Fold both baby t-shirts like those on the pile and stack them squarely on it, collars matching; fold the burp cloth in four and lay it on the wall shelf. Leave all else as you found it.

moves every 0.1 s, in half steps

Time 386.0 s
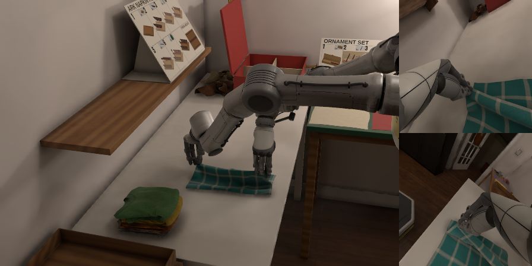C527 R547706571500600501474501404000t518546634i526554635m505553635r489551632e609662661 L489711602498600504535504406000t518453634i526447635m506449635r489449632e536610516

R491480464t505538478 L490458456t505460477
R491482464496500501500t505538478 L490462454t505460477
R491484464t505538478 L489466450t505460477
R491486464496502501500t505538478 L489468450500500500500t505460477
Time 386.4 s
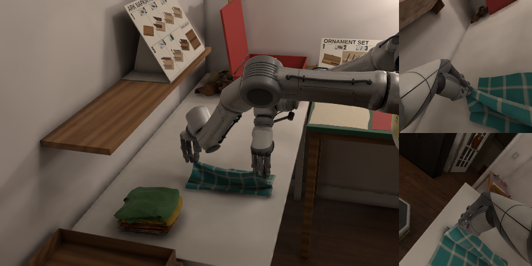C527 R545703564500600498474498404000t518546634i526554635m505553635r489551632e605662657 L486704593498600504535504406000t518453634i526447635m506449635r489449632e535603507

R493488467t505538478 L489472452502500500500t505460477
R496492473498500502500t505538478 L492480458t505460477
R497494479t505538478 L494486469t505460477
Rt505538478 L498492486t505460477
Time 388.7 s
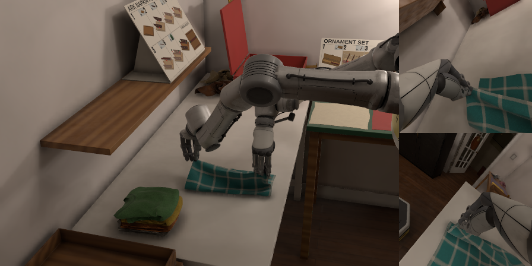C527 R546706570499600496473496404000t518546634i526554635m505553635r489551632e609663660 L487703595498600505535505406000t518453634i526447635m506449635r489449632e535602508

R513522534t505538478 L511524534t505460477
R514524532t505538478 L512528532t505460477
R512526528t505538478 L512530530498500500500t505460477
R510526526t505538478 L510530528t505460477
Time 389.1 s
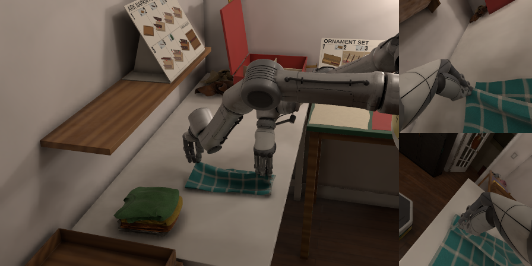C527 R549711577499600496474496404000t518546634i526554635m505553635r489551632e615664664 L489710602499600503535504406000t518453634i526447635m506449635r489449632e536608515

R510528526t505538478 L510532528t505460477
R511528524t505538478 L509534523t505460477
R509530523502500500500t505538478 L509534523t505460477
R509532522502500498500t505538478 L509536522t505460477
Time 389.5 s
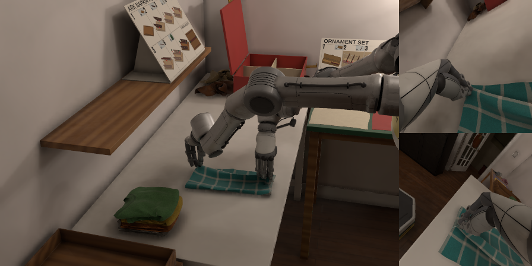C527 R550718582499600497474497404000t518546634i526554635m505553635r489551632e619665667 L490717607499600503535503406000t518453634i526447635m506449635r489449632e539615522

R508528517504500499500t505538478 L508532517t505460477
R506522511t505538478 L506524511t505460477
R503514507t505538478 L505514507t505460477
R502506500t505538478 Lt505460477
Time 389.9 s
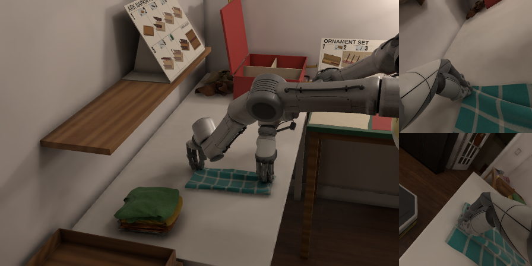C527 R551722585500600498474498404000t518546634i526554635m505553635r489551632e621666667 L491722610499600503535504406000t518453634i526447635m506449635r489449632e541621526

Rt505538478 Lt505460477
R502500498t505538478 Lt505460477
Rt505538478 Lt505460477
Rt505538478 Lt505460477
Rt505538478 Lt505460477
Rt505538478 L501498494t505460477
Rt505538478 Lt505460477
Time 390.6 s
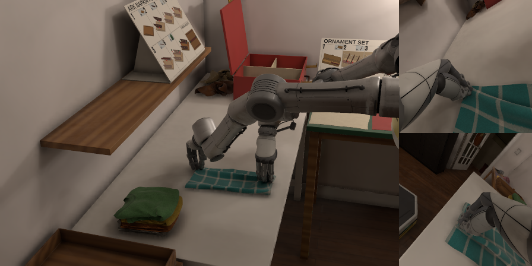C527 R551722585499600498474498404000t518546634i526554635m505553635r489551632e621666667 L491722610499600503535504406000t518453634i526447635m506449635r489449632e541622526

Rt505538478 Lt505460477
Rt505538478 Lt505460477
Rt505538478 Lt505460477
Rt505537479i493479489m501489493r500501500 Lt505460477
R502504498t502521489i496491495m501500497r500510501 Lt505460477
R504506499498500500500t497492499i499513500m502513500r500523501 L504500499t505460477
